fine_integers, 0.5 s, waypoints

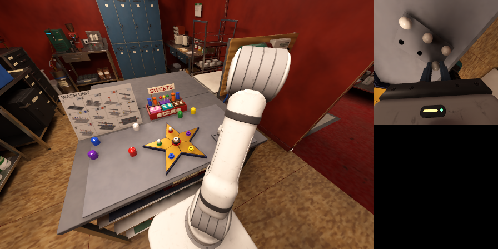R 328 -305 929, 0 0 -100, -80 -60 0, 19. Base. Camera -1 113 1529, 66 -32 -68, -44 -90 0
32793,-30547,92871,-28111,13976,-33,1940,0,0,0

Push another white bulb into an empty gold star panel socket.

34374,-22849,97908,-28261,13705,-54,942,19,-1,-2
